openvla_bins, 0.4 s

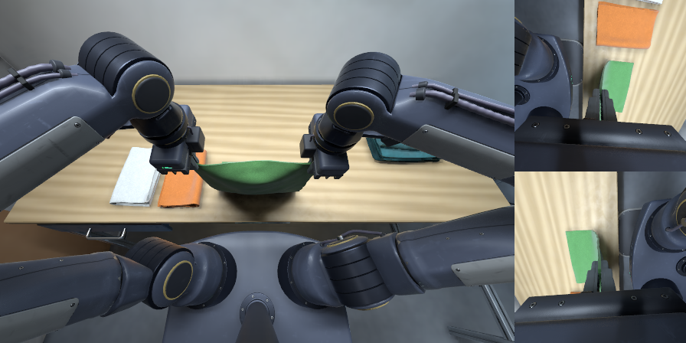R 125 -10 442, 0 37 93, 0 93 -37, 3. L -139 -18 420, 0 37 93, 0 -93 37, 3. Base. Head 0 60. Camera 1495, 0 -50 -87

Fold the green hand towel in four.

128 128 128 128 128 128 0 128 128 128 128 128 128 0 128 128 128 128 128
